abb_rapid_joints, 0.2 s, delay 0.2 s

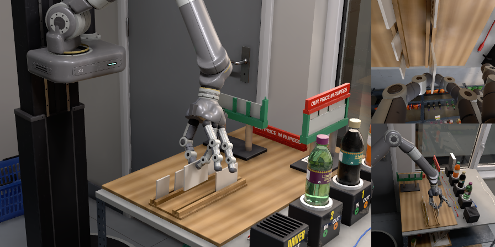R joints -30 49 -24 98 -21 38 9, 663 11 159, 16 -38 -91, 99 10 13, 1, tips 0 -13 176, 30 104 172, 0 10 179, -30 100 174. Torso joints 881. Base. Camera 1774 -1085 865, -68 64 -36, 68 73 1
MoveAbsJ [-30.2,49.2,-24.5,97.6,-20.6,37.8,9.4], vmax, fine, tool0;
g_MoveTo 0.5;
Set_thumb [0.0,-13.4,176.1];
Set_index [30.3,103.9,172.5];
Set_middle [0.0,10.5,178.6];
Set_ring [-30.3,99.6,173.5];
Set_torso [880.6];
Set_base [0.0,0.0,0.0];

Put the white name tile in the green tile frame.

MoveAbsJ [-32.7,38.1,-21.4,105.1,-24.1,39.2,0.9], vmax, fine, tool0;
g_MoveTo 0.4;
Set_thumb [0.0,-8.0,174.2];
Set_index [30.3,103.8,172.5];
Set_middle [0.0,2.6,175.3];
Set_ring [-30.3,99.7,173.4];
